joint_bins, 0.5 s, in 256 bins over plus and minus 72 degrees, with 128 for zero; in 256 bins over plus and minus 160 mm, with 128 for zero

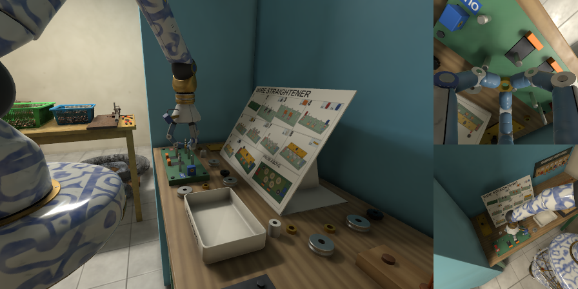R joints -33 33 9 107 -7 40 -59, 407 289 68, 0 1 -100, -24 97 1, 16, tips 0 -17 131, 13 8 131, -13 7 131. Torso joints 535. Base. Camera 281 -360 280, 32 90 -29, 94 -33 1

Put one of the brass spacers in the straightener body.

135 127 129 132 126 125 116 2 128 128 128 128 128 128 128 128 128 128 128 128 128
